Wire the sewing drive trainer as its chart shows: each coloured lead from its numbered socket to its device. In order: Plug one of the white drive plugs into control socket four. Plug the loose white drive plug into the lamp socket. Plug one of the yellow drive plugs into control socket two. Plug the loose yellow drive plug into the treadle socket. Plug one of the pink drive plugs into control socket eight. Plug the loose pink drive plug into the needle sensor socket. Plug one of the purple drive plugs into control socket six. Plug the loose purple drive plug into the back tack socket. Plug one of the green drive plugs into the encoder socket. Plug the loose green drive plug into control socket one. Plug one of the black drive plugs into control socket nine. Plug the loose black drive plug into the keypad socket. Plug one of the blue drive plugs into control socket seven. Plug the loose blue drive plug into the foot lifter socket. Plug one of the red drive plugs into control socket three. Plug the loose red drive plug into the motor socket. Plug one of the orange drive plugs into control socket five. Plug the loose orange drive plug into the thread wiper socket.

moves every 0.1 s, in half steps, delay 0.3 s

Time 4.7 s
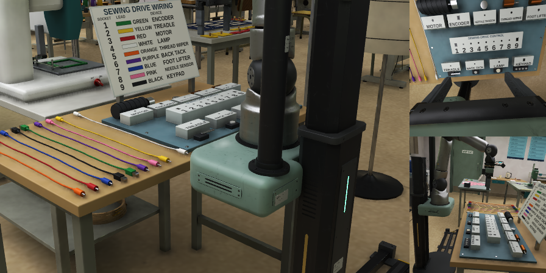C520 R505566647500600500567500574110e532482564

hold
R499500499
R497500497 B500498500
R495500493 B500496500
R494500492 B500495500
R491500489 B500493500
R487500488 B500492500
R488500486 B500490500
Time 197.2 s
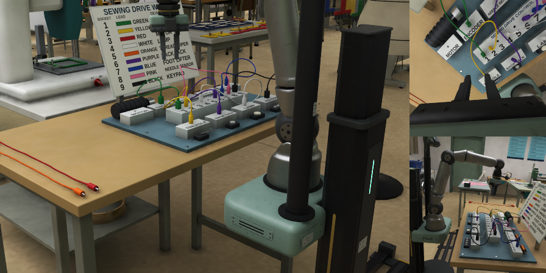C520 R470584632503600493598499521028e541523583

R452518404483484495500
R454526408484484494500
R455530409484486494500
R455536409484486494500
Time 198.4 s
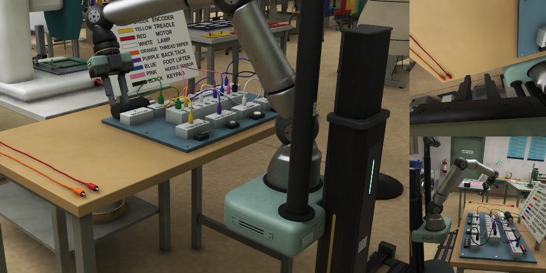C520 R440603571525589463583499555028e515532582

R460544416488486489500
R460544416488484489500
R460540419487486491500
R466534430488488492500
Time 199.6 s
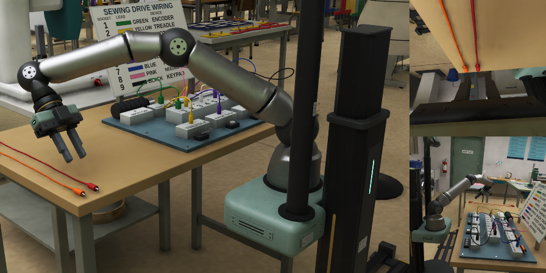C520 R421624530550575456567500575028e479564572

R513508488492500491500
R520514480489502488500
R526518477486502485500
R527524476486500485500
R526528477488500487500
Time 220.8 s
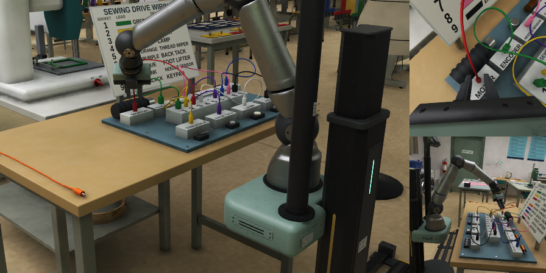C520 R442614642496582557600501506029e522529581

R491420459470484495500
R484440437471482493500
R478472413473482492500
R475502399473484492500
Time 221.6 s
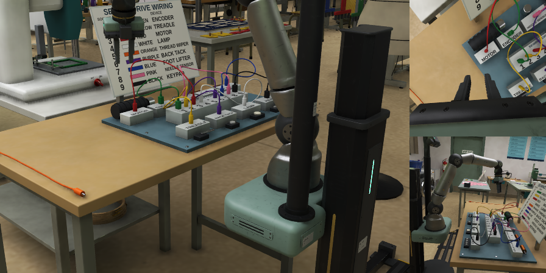C520 R437585621495598517595500531029e526527583

R476542401475486489500
R478542402475486489500
R478542402475484489500
R479540403477486487500
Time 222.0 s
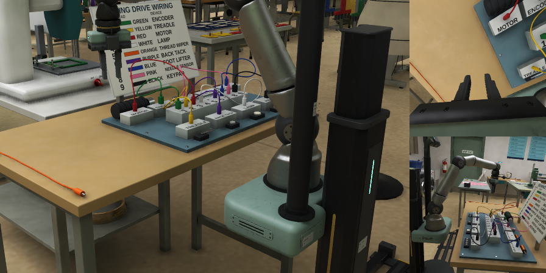C520 R431592598502600499591499542029e519530583

R478540402477486487500
R478542402478484486500e442540502
R478540405479486484500
R478540405479486484500
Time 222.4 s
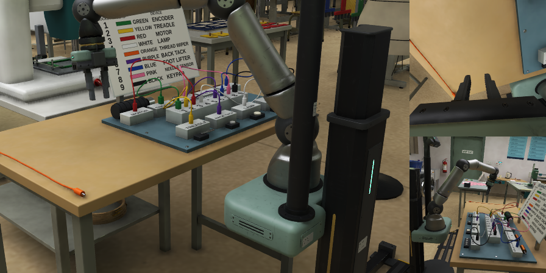C520 R426601576513597481585499552029e509536583

R479540403479486484500
R481540405479486484500
R481538408481486483500
R481536410482486484500
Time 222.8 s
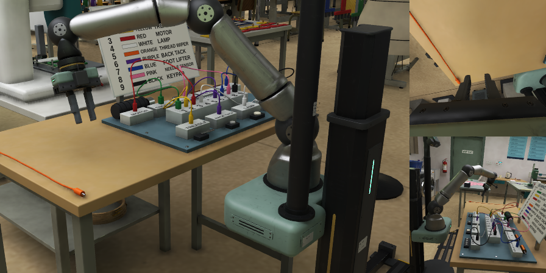C520 R421610554527591468579498562029e495546581

R483532423484488488500
R487524440485490489500
R491518459491494492500
R494512473494496495500
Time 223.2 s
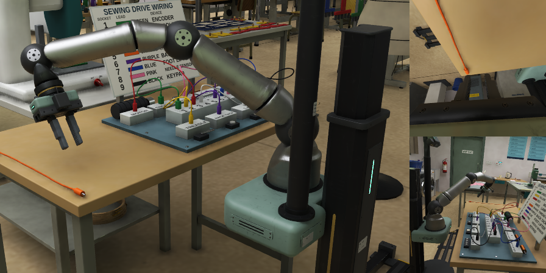C520 R417619534542581460571498570029e480562575

R496504486
hold
hold
hold
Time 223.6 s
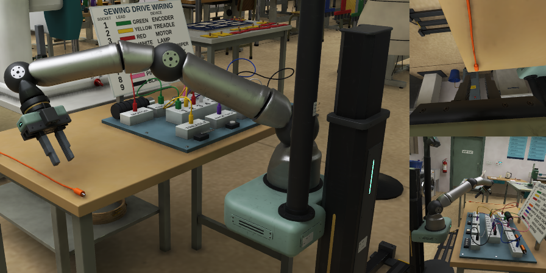C520 R415623523549575456567500575029e474573570

R507504495497500497503
R513508488493500493500
R522516482489502488500
R526522477486502485500
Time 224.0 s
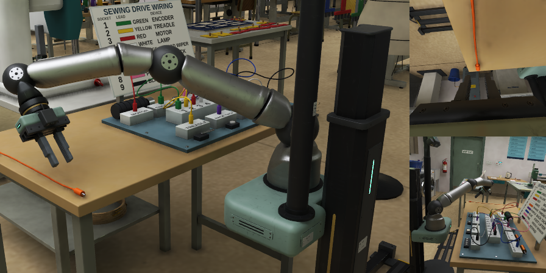C520 R414623523550574456567500575029e473574569

R527526476486500485500
R526528477489500488500
R520528480492500491500
R516528485494500495500
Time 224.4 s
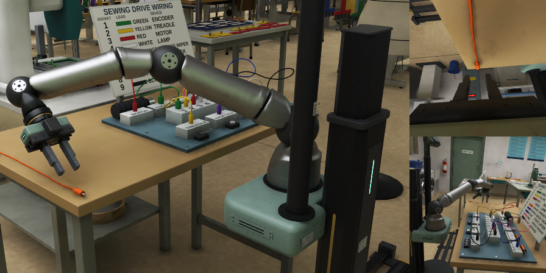C520 R419627518556565449567500574032e473575571

R513530488497500497500
R511526491499500499500
R505516494
hold
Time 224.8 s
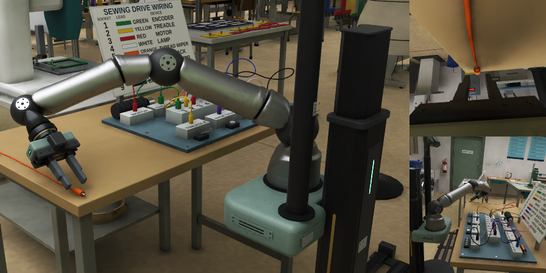C520 R424634514560559446567500574032e472576573

hold
R500500500500500500469
hold
hold
hold
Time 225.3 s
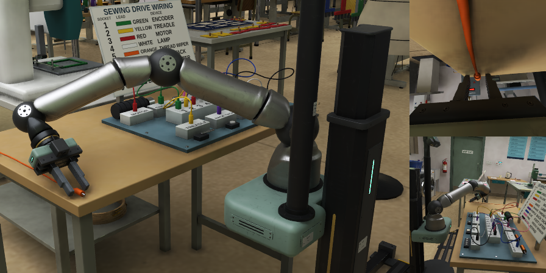C520 R425637513560558446567500574032e472577573

hold
hold
hold
hold
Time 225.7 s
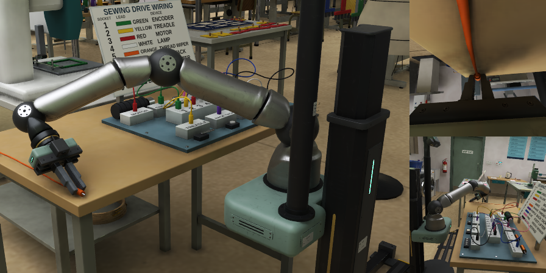C520 R425637513560558445567500574012e472577573

hold
hold
hold
hold
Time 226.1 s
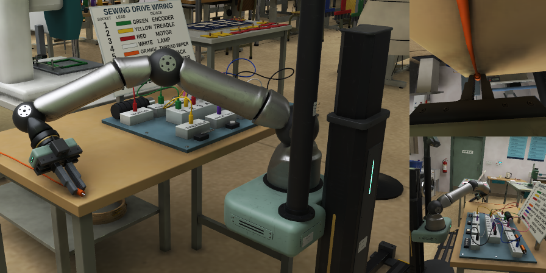C520 R425637513560558445567500574012e472577573

hold
R506480508501500501500
R511460521503500503500
R519446536506500508500
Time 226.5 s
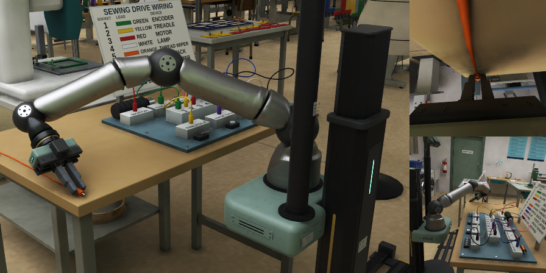C520 R425637513560558445567500574012e472577573

R527438551511500512500
R533432565514500515500
R535434572515500516500
R538434574515500516500
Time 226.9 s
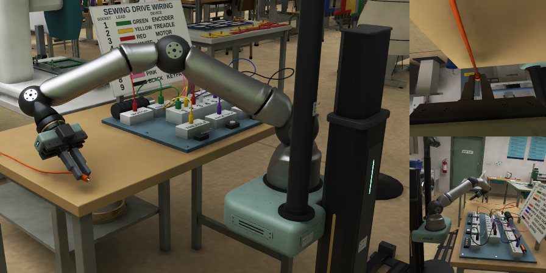C520 R428627519558563448567500574012e476569575

R539432573515500516500
R537432573516500515500
R537432573518498516500
R538434574517498517500
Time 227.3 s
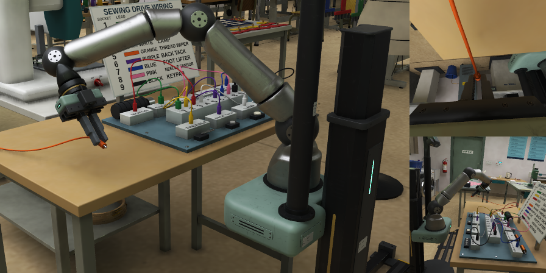C520 R436612535548575455568501574012e492549581

R540436576517500517500
R540442581517500517500
R543448584517500517500
R545456588517500517500
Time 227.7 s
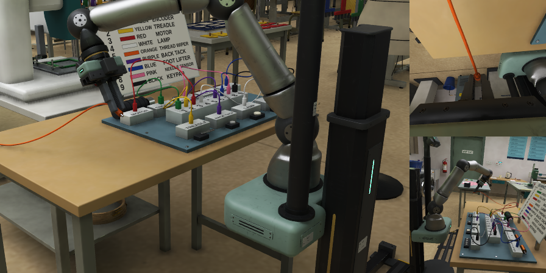C520 R445597552538586465567501574012e509535582

R546466589518500516500
R548476594518500516500
R549482595517500517500
R548490596515500516500
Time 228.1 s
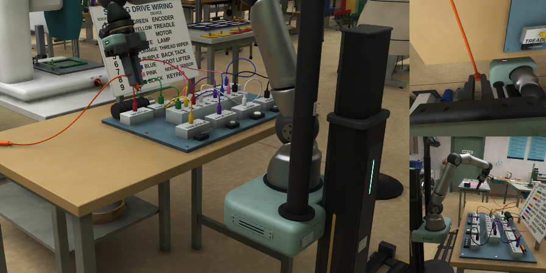C520 R455587571525594476567501574012e528526581

R549496598515500516500
R549498598518500516500
R551498596518500516500
R549498598517500517500
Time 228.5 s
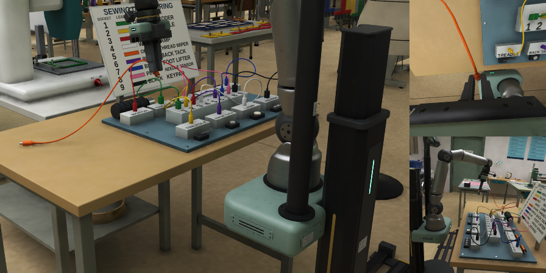C520 R466583592512599488567501574012e544522576

R549496598517500517500
R549496595517500517500
R549498595515500516500
R551498596515500516500
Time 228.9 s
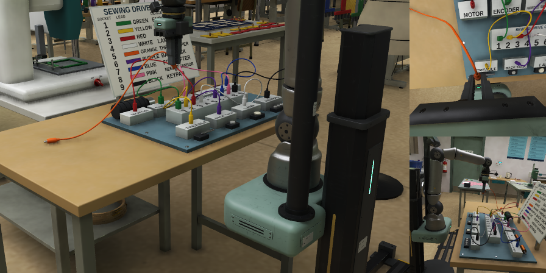C520 R477583614499600500567501574012e555520570

R549496598518502516500
R549496598518502516500
R549498598517500517500
R549510595518500519500
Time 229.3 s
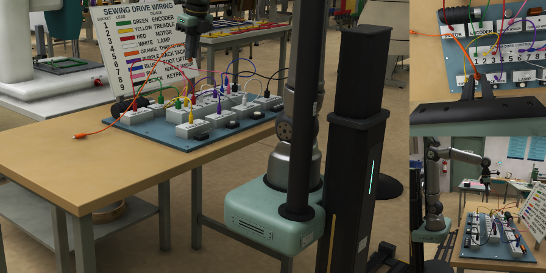C520 R488582636486598512567501574012e562520567

R545528588520500520500
R529558564520500523500
R515584540518502522500
R502596518517502520500
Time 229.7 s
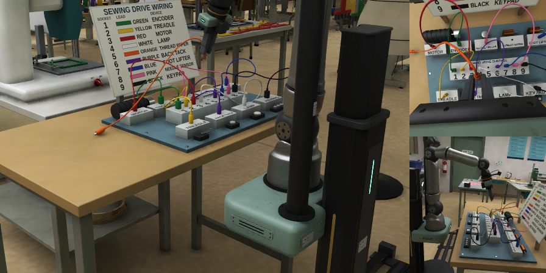C520 R499584657472593525567500574012e563520566

R496600504515500516500
R499588499509500508500
R499574499
R499552499
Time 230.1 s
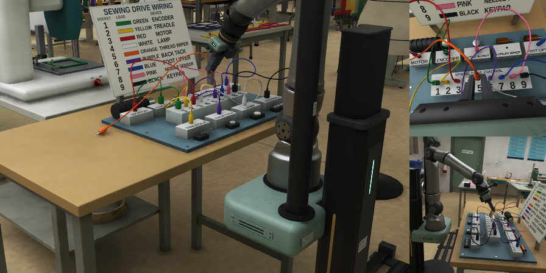C520 R502602665458583537568501574012e564520568

R500532497
R501516499
R499506499
hold
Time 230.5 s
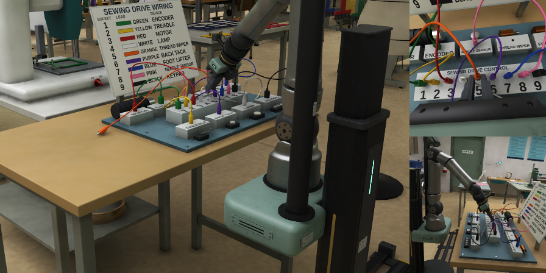C520 R502616665457581539568501574012e561520573

hold
hold
hold
hold
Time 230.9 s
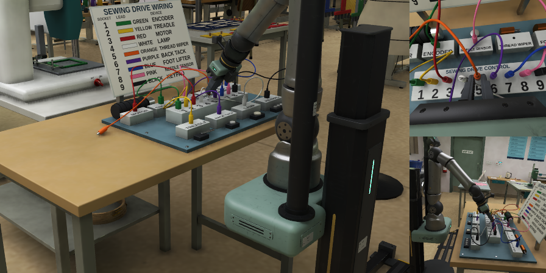C520 R502618665457581539568501574012e560520574

R497500500
hold
hold
hold
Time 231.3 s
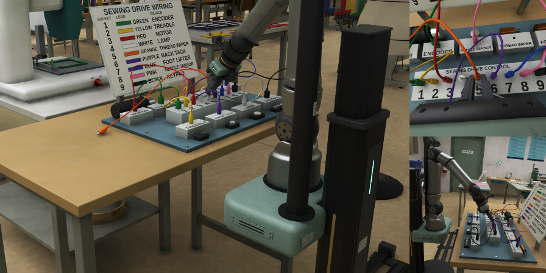C520 R502618665457581539568501574012e560520574

hold
R495500509
R492500517
R491502522
R492502517
R499500501
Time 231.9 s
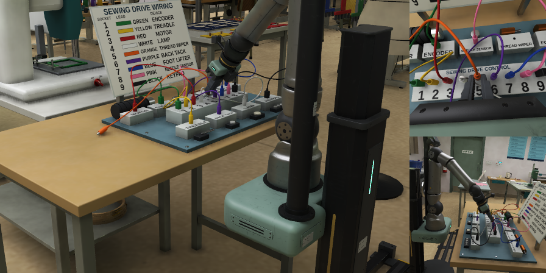C520 R501617666457581539568501574012e559520574

R506500484
R509500481
R506500484
R504500490
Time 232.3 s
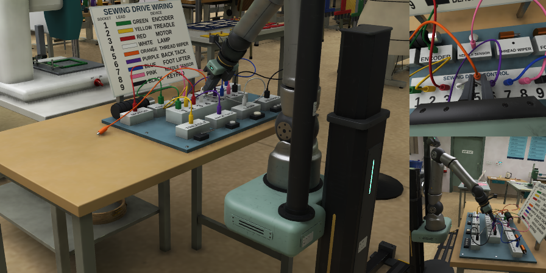C520 R500618669457582539568501574012e557521577

hold
hold
R500508500
R500518500
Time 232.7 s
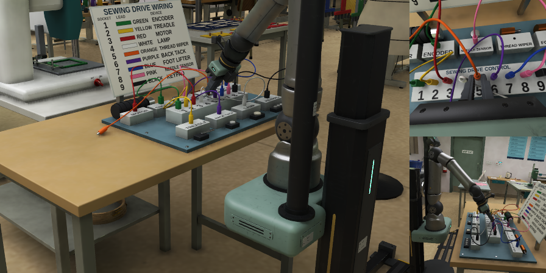C520 R502618665457581539568501574012e560520574

R500520500
R500518500
R500520500499500499500
R499524499
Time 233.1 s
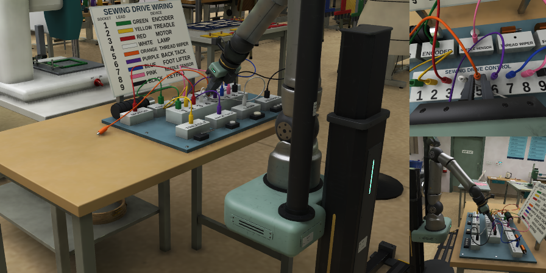C520 R501619665457581539568501574012e559520575

R499524499
R499522499
R500522500
hold
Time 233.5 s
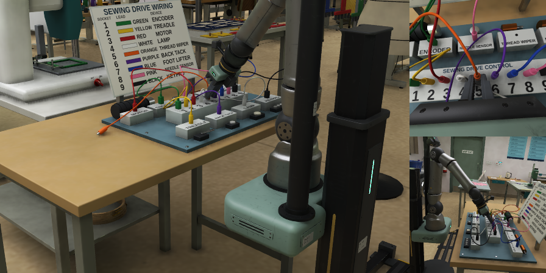C520 R502622665457581539568501574012e557520576

hold
hold
R499520499
R499510499
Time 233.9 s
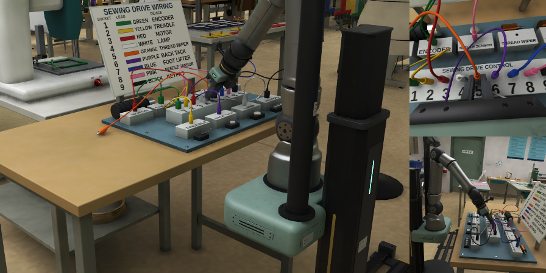C520 R502622665456580540567501574012e557520577

R499500499
R499498499
R500498500499498501512
hold
R500498500500500500500
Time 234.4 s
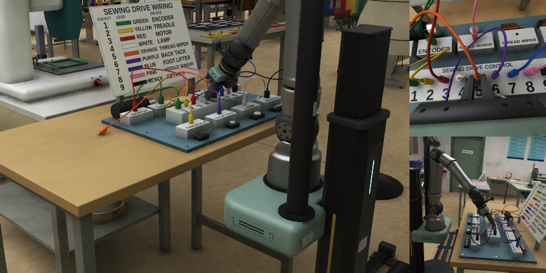C520 R502622665457581539568501574012e558521576

R499500499
R499498499
R500484500
R500466500
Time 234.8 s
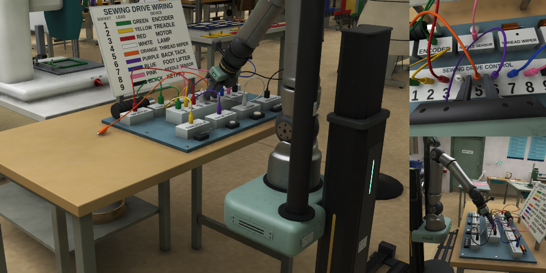C520 R502622665456581538567501574024e558521576

R499444499497502497500
R499424499495504493504
R503410500492510491500
R504404498487514488500
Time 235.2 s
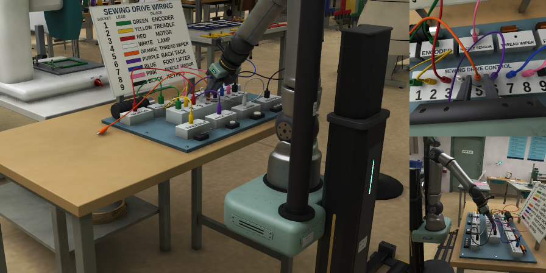C520 R502618665457581538567501574024e559520574

R490404493482518487500
R471412487481522485500
R449438479479526487500
R429462471480530490500
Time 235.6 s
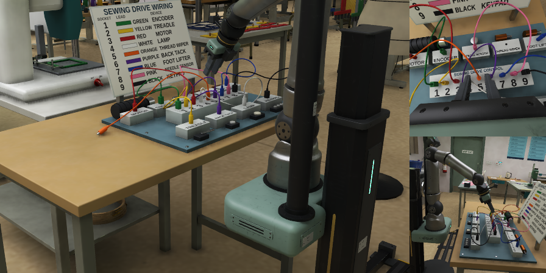C520 R502599665465587536572501569028e563520568

R412484467480530493500
R403498462480530493500
R400502462480530493500
R400502462481530494500
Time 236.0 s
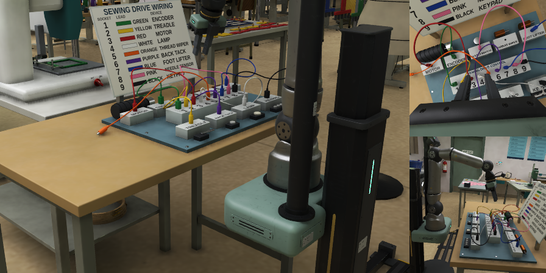C520 R492584660480594527584502554028e558520572

R401502460480532495500
R403504462480532495500
R409510464480530495500
R416518465481530497500
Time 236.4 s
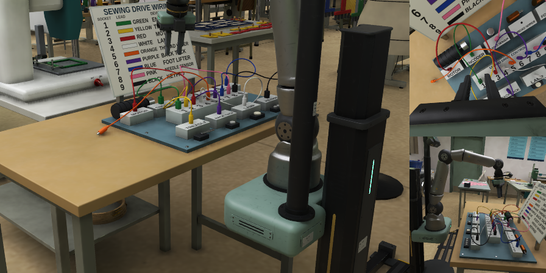C520 R470584652491598516595504532028e544522584

R425528470483532498500
R435536474483534498500
R445544478483534501500
R454552480485532502500
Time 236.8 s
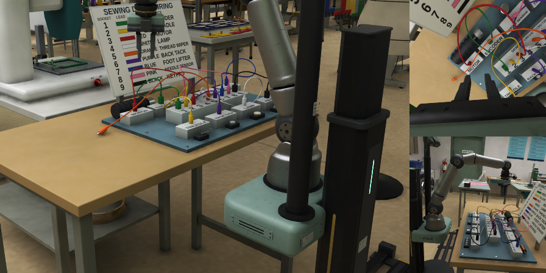C520 R449586644497600503600503508028e527529593

R461558484485532502500
R464562486485534502500
R471562487486532504500
R477556490489526503500
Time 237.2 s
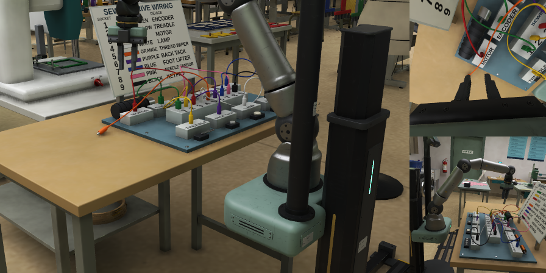C520 R436595638497600491598502482028e517535598

R484542494492520503500
R490528496495514503500
R497512497
R500504500
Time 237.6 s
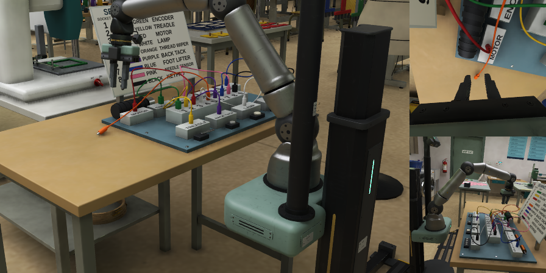C520 R430609635492598482591500459028e512539601

hold
hold
hold
hold
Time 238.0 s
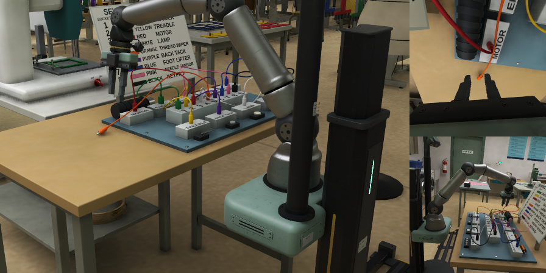C520 R428613635489597480588500453028e511539601

R497504497499504501503
R494510492497508503500
R492518485493512505500
R490524478491518508500
R486530474489524509500
R484534470489526509500e511494502
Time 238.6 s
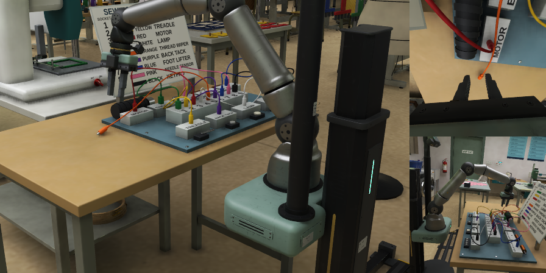C520 R428614634487597479586501450031e512539601

R483538468488528511500e511496502
R484538470488528511500
R484538470489524509500
R486538471491520508500
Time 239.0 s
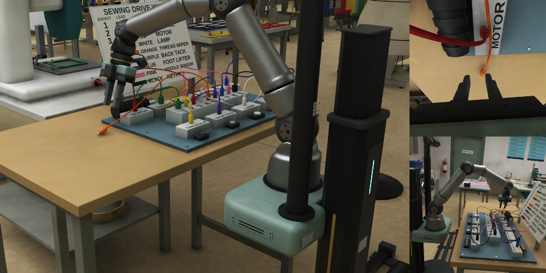C520 R424621627476594474575501434031e513538601

R487536475493514507500
R489534479496508504500
R492532482499504501500
R492528482
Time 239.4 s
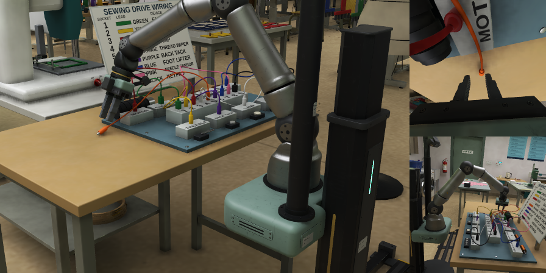C520 R421630621465589472563500422031e514538600

R497516489
hold
hold
R500500500500500500469
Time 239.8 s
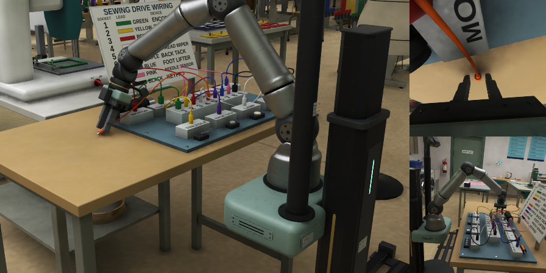C520 R419636617463589472561500420031e512539601

hold
hold
hold
hold
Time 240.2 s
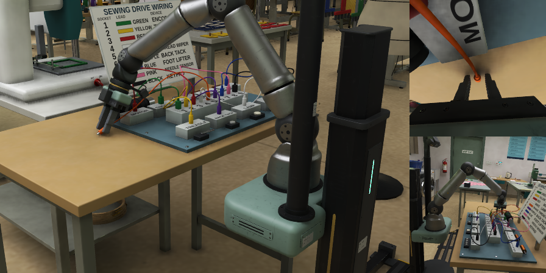C520 R419637617463589472561500420015e512539601

hold
hold
hold
R501500501
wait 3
R504480504
R508458509503498497500
